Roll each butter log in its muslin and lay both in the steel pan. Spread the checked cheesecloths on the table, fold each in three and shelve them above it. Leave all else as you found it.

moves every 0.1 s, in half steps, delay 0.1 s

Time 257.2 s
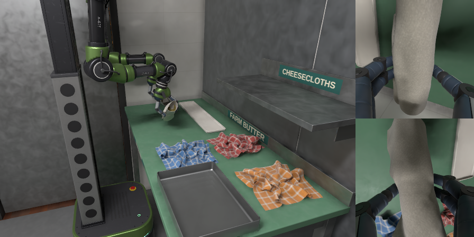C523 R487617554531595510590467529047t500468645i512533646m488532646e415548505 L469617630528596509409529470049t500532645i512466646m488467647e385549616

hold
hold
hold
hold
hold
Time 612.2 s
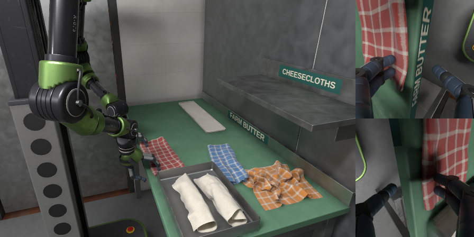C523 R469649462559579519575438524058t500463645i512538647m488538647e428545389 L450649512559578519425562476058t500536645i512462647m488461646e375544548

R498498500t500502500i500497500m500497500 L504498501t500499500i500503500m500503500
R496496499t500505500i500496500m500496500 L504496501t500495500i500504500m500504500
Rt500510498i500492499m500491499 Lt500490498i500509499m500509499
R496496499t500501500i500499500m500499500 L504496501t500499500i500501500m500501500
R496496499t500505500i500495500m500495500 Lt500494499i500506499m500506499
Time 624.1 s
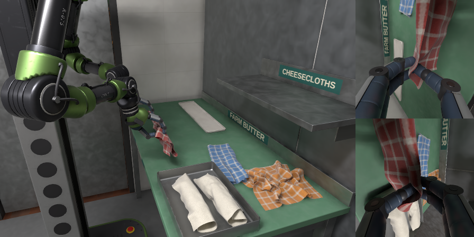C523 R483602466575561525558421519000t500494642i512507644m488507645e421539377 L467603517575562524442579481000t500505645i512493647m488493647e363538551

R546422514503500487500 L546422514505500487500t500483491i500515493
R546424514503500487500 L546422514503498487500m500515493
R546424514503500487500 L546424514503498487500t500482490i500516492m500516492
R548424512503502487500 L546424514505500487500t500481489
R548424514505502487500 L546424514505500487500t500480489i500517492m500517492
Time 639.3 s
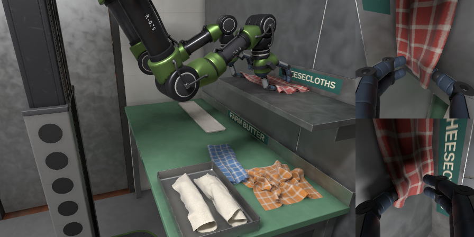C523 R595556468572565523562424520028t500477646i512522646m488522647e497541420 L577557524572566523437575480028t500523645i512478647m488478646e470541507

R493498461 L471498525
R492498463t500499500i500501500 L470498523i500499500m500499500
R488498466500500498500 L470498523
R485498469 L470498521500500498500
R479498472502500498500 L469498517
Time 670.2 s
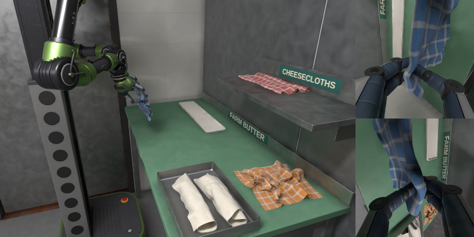C523 R456592533568570522566428522000t500497644i512508647m488509647e402540443 L438592587569569522434572478000t500505642i512491645m488492645e333534612

B499526500
B500516500
hold
hold
R503500495
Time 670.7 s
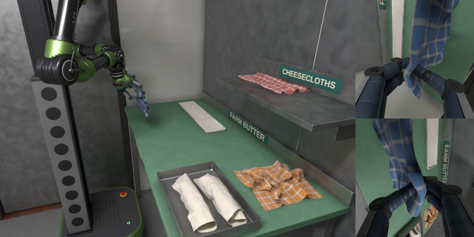C523 R452592545568570522566428522000t500497644i512508647m488509647e398540454 L434592598569569522434572478000t500505642i512491645m488492645e329535624

hold
hold
hold
hold
hold
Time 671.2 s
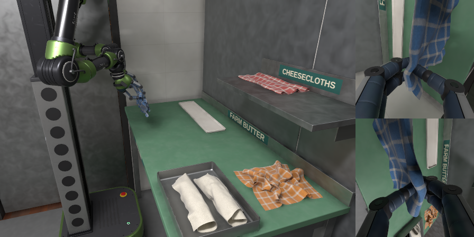C523 R452592544568570522566428522000t500497644i512508647m488509647e398540454 L435592597569569522434572479000t500505642i512491645m488492645e329534623

hold
hold
hold
hold
hold
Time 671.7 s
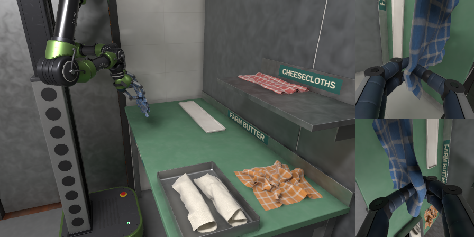C523 R452592544568570522566428522000t500497644i512508647m488509647e398540454 L435592597569569522434572479000t500505642i512491645m488492645e329534623

hold
hold
hold
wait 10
R498500500 L498500500
R489502498 L490502500
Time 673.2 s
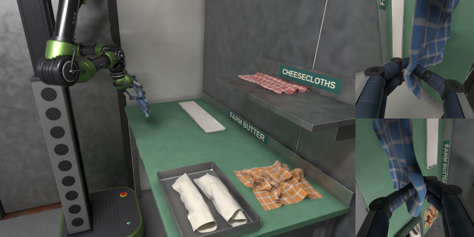C523 R452592544568570522566428522000t500497644i512508647m488509647e398540454 L435592598569569522434572479000t500505642i512491645m488492645e329534623

R479506497498500502500 L479506499498500502500
R462512496499500504500 L463512498499500504500
R452516496497500507500 L452518496497500507500
R448522497497500507500 L448522497497500507500
R450526497497500507500 L450526497497500507500
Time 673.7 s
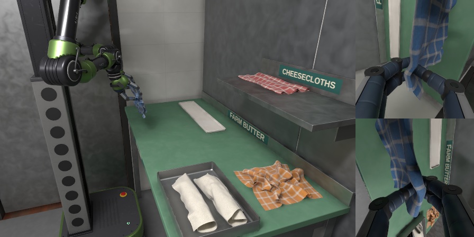C523 R447594544567571522567430522000t500497644i512508647m488509647e403539452 L429594597567571522433571478000t500505642i512491645m488492645e327532628

R454530498498500509500 L454530498498500509500
R459534499498500509500 L459534499498500511500
R463538500497500513500 L463538500497500513500
R465544500495500515500 L465544500495500515500
R469548501494500518500 L467550501493500516500
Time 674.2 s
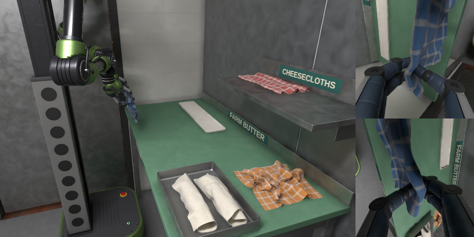C523 R437600544563575520571434524000t500497644i512508647m488509647e410539451 L420600597563575520428566477000t500505642i512491645m488492645e327528636

R475552499494500518500 L474552502494500518500
R486552501494500520500 L486554501494500518500
R498554500494500520500 L498554502494500520500
R509552504494500520500 L513552503492500520500
R520550506494500520500 L522550507492500520500
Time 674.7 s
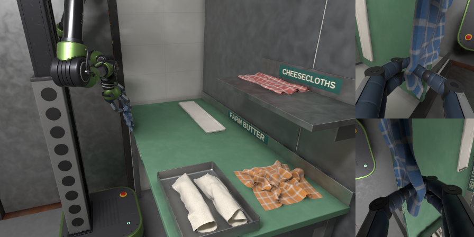C523 R432611544552584517579445526000t500497644i512508647m488509647e408541455 L415612597553583517421555474000t500505642i512491645m488492645e325530627

R526544508494500520500 L531544509494500520500
R533538511494500518500 L538538512494500518500
R540532512496500517500 L546532514496500517500
R546528514495500515500 L551528517496500517500
R549528516495500515500 L553526519495500515500
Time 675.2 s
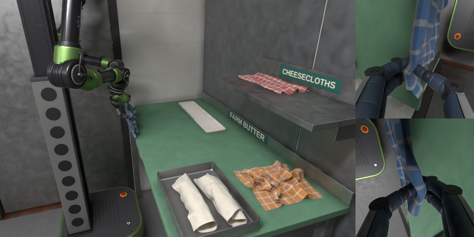C523 R437621546540591513586458528000t500497644i512508647m488509647e400545465 L421621599541591513414542472000t500505642i512491645m488492645e332539608

R549528516493500516500 L551526519495500515500
R544528515493500516500 L551528517495500515500
R544528513495500515500 L549528516496500517500
R542528513495500515500 L549528516496500517500
R542530513495500515500 L547528516496500517500
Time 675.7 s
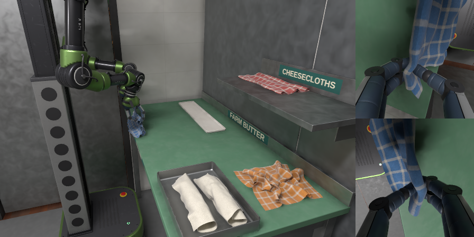C523 R447627549529595510590469530000t500497644i512508647m488509647e401549479 L432627603530595509410531471000t500505642i512491645m488492645e348546601

R542530513493500516500 L547530516495500515500
R542530513493500516500 L549530516493500516500
R544528513494500518500 L549530516494500518500
R544528513494500518500 L549528516494500520500
R544528513494502518500 L549528516494500520500
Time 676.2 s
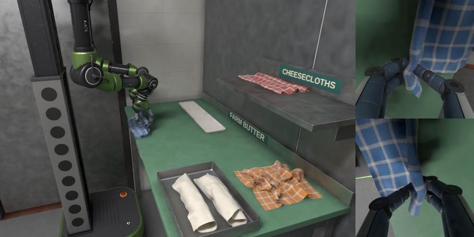C523 R456634552517598506593482531000t500497644i512508647m488509647e408551492 L442634606517598505406518470000t500505642i512491645m488492645e367551601

R542528513494502518500 L546528514496500517500
R535524511495500515500 L540524512495500515500
R526518508494500512500 L529516510496500511500
R515510503497500507500 L516508507497500507500m500511495
hold
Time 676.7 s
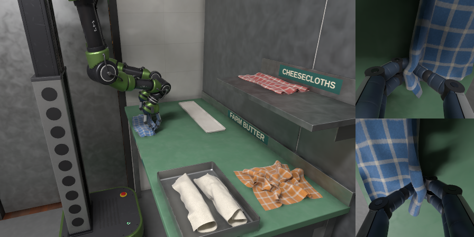C523 R465640554505600502595495531000t500497644i512508647m488509647e420551504 L451640609505600501405505469000t500505642i512492645m488492645e386551603

L500500500
R498498498
hold
hold
hold
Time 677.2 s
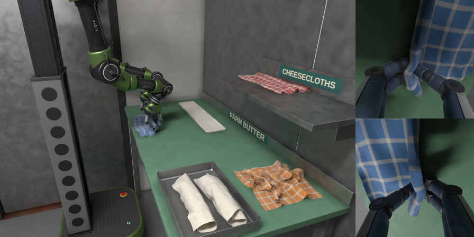C523 R465640555503600501595497531000t500497644i512509647m488509647e422550505 L452640609504600501405504469000t500505642i512492645m488492645e388551603

hold
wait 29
Rm500483492 Lt500488494i500512495
R500500498t500511494i500487494m500488495 L500498500t500489495i500511496m500509496
R502500500t500498499i500498498m500498498 Lt500494497i500507497m500506497
R502498500500500498500t500492501i500502499m500501500 L502498502t500504501i500499500m500498500
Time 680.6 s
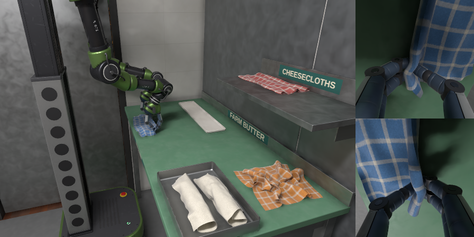C523 R465640555503600501595497531000t500497644i512509647m488509647e422550505 L452640609504600501405504469000t500505642i512492645m488492645e388551603

R502498500t500485501i500509499m500509500 Lt500512503i500492501m500491502
Rt500489502i500506500m500506501 L500498500502500498500t500512504i500492502
R500498500t500488501i500511501m500510501 Lt500514503i500489502m500489502
Rt500496500i500504500m500504500 L498498498t500506501i500494501m500495501
R500496500502500498500t500492500i500509500m500509500 L500496500t500508500i500492500m500492500
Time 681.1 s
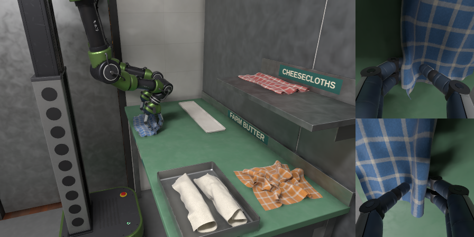C523 R466640555504600501595496531016t500482646i512516646m488515647e422550505 L453640609504600501405504469016t500518646i512484647m488484646e388551603

R498492500501500496500t500497500i500503500m500504500 L500494500502500498500t500503500i500497500m500497500
R493476497504500489500t500495500i500506500m500506500 L496476499504500489500t500505500i500495500m500495500
R489456496506500480500t500497500 L488454494506500480500m500496500
R482438494508500474500t500497500i500504500m500504500 L480436492508500474500t500503500i500496500m500496500
R475434491510500471500t500497500i500503500m500503500 L473434490510500471500t500503500i500497500m500497500
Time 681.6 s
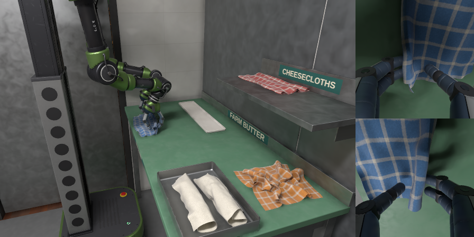C523 R466637555509600503595490531032t500475646i512524646m488524647e418551502 L453637609509600503405510469032t500525646i512476647m488476647e383551602

R469452491510500471500 L467454489510500471500t500502500
R467476489510500471500t500498500i500502500m500502500 L462478486508500472500t500502500i500498500m500498500
R460496488508500474500 L455496481508500472500
R454504486508500474500t500498500i500502500m500502500 L444502480508500474500t500502500i500498500m500498500
R445508484508498474500 L433506474508500474500
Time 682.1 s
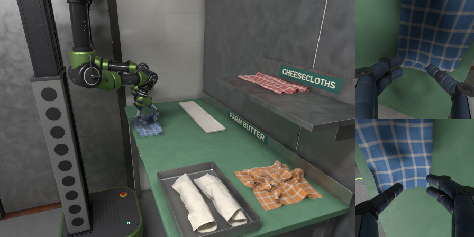C523 R460628553530595509590469529038t500472646i512527647m488527647e406551488 L446628607530595509410531471038t500528646i512473647m488473647e362550601

R438510481509498475500 L426510472508500474500
R443512482509500477500i500501500 L430512473507500478500m500499500
R454510486507500484500 L442510478504500483500
R474508492504500491500 L466506487502500489500
R489504496 L484504493
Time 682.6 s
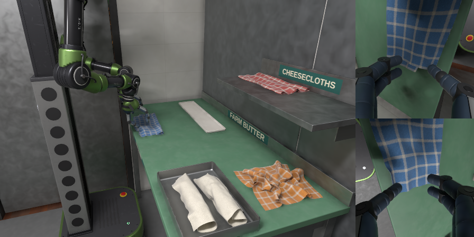C523 R449630550546588514583452527041t500470646i512529647m488529647e401548473 L433630602546588515417548473041t500530646i512471647m488471647e341544605

hold
hold
hold
hold
hold
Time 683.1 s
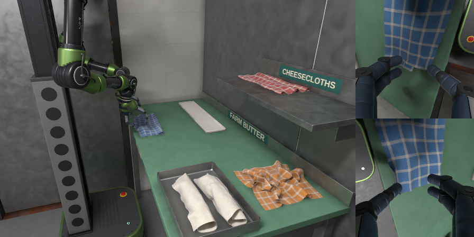C523 R448630549547587515583450527041t500470646i512529647m488529647e401547472 L431631601548587515418550473041t500530646i512471647m488471647e339542606

hold
R500500498 L502500500
hold
hold
hold
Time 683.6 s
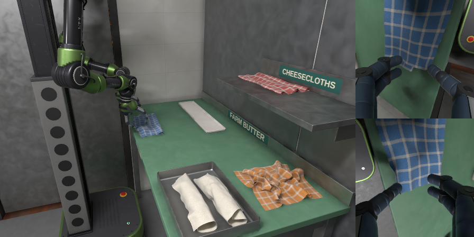C523 R448630549547587515583450527041t500470646i512529647m488529647e400547472 L431631601548587515418550473041t500530646i512471647m488471647e339543606

R492502494502500498500t500498500i500502500m500502500 L493502497502500498500t500502500i500498500m500498500
R487504489501500496500t500496500i500504500m500504500 L487504497501500496500t500503500i500496500m500496500
R480510482502500491500t500495500i500505500m500505500 L478510495503500493500t500505500i500495500m500495500
R477516479504500491500t500497500i500503500 L474516494504500491500t500503500m500497500
R475522479504500489500t500495500i500505500m500506500 L474522494504500489500t500506500i500494500m500494500
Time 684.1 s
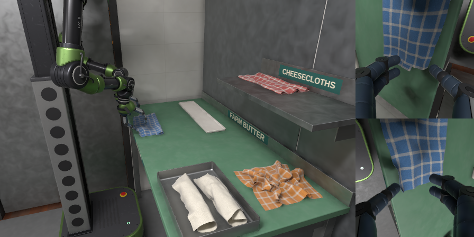C523 R446631547550585516581448527049t500466646i512533647m488532647e400546469 L429632600550585516419552473048t500533646i512468647m488468647e338542608

R479526480504500489500m500504500 L476526495504500489500t500503500i500497500m500497500
R485530487504500489500t500494500i500506500m500506500 L485530497502500489500t500506500i500494500m500494500
R490536492504500491500t500497500i500504500m500503500 L491536498502500491500t500503500i500497500m500497500
R495544495503500493500t500496500i500504500m500504500 L496544499502500491500t500504500i500496500m500496500
R498550498503500495500i500503500 L498550498503500493500t500503500i500497500m500497500
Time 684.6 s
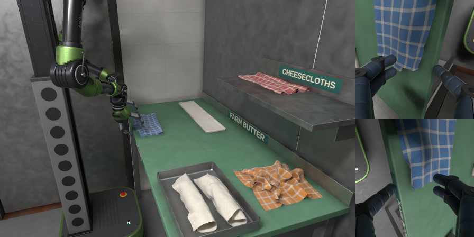C523 R442638544556581518577441525061t500460646i512539647m488538647e403545464 L425638599556581518423559475060t500539646i512462647m488462647e335540613

R500554498501500496500 L498554498
R498554500 L500554500502500498500
R498546500 L500546500
R498536498 L500536500
R500520500502498500500 L500520498
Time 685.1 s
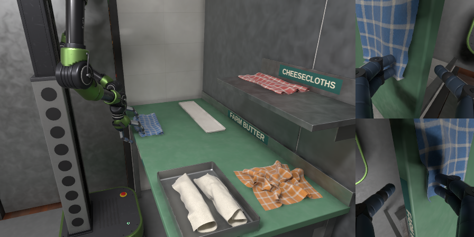C523 R442649544559579518575439524065t500458646i512541647m488540647e406546468 L425649600558579519425561475065t500542646i512460647m488460647e340542614

hold
R500504498m500499500
Rm500498500
hold
Ri500498500m500497500 Li500503500m500503500
hold
Rm500496500 Li500504499
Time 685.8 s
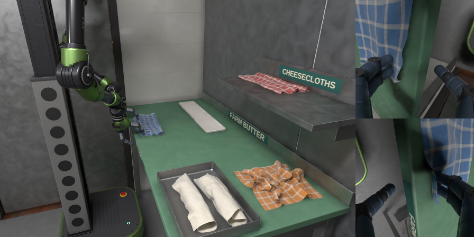C523 R442650544559578520574438524067t500458646i512542646m488543647e406547468 L425650599559579519425562475067t500542646i512457647m488457647e341543614

Rt500502500m500498500 Lt500498500i500502500m500502500
R502500500t500508499i500494500m500494500 L500500502t500491499i500506500m500507500
R504500501t500503500i500495500m500495500 Lt500496500i500505500m500505500
R504498501m500495500 L498498500m500505500
Rt500501500i500495500m500495500 Lt500499500i500505500m500505500
R500498498i500495500m500495500 L494498499t500499500i500505500
R498498498t500504500i500495500m500495500 L494498499t500497500i500505500m500505500
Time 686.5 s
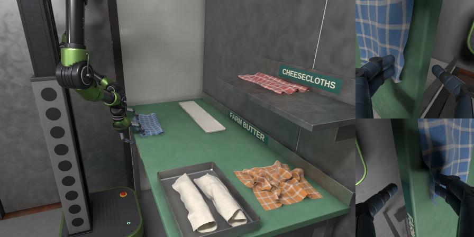C523 R442650544559578520574438524060t500462646i512539646m488540646e406547469 L426650599559579519425562475060t500537646i512460647m488460647e341543614

R495498497i500495500m500495500 L494498499i500505500m500505500
R495498497t500504500i500495500m500495500 L494498499t500496500i500505500m500505500
R495498497i500495500m500495500 L494498499i500505500m500505500
R495498497t500503500i500498500m500498500 L493498497t500496500i500505500m500505500
R496496499t500510498i500492499m500492499 L493496497i500505500m500505500
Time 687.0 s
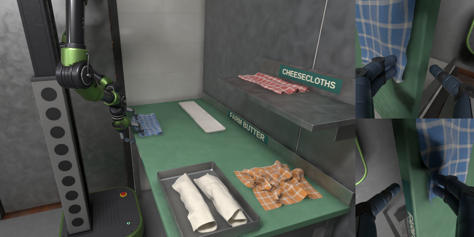C523 R442649544559578519575438525052t500467645i512536647m488537647e406546468 L425649599559579519425562475052t500533646i512463647m488463647e340542615

R496496499t500504500i500495500m500495500 Lt500496500i500505500m500505500
R496496499i500495500m500495500 L494496499i500505500m500505500
R495498497t500500501i500495500m500495500 Lt500496500i500506500m500506500
R495498497i500495500m500495500 L494496499
R495498497t500504500i500495500m500495500 Lt500496500i500506500m500506500
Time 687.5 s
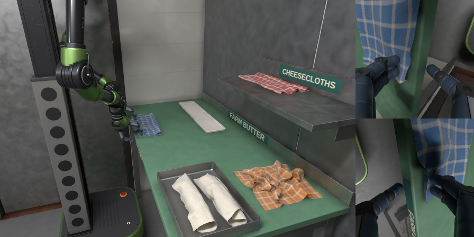C523 R441648544559579519575438525042t500472645i512532647m488532647e406546467 L424649599558579519425561475043t500528646i512468647m488468647e340542616

R495498497t500503500i500495500m500495500 L493498497i500506500m500506500
R495498497t500504500i500495500m500495500 L495498497t500496500i500506500m500506500
R495498497i500495500m500495500 L493498497i500506499m500507499
R496498499i500494500m500495500 L496498499i500507499m500507499
Ri500494500m500494500 Lt500496499i500505499m500505499
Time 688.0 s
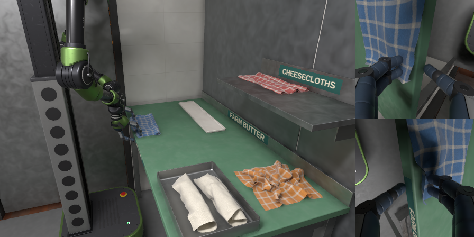C523 R440648543559579519575438524034t500477645i512528647m488528647e407546466 L423648598558579519425562475032t500523646i512473647m488473647e339541618

Ri500494500m500494500 Lt500492497i500508498m500508498
Rt500502499i500497499m500498499 Lt500499499i500502499m500502499
Rt500507498i500493498m500494498 Lt500496499i500505499m500506499
R500502498t500501500i500496499m500497499 Lt500505502i500503500m500503500
Rt500504499i500493498m500494499 Lm500504500
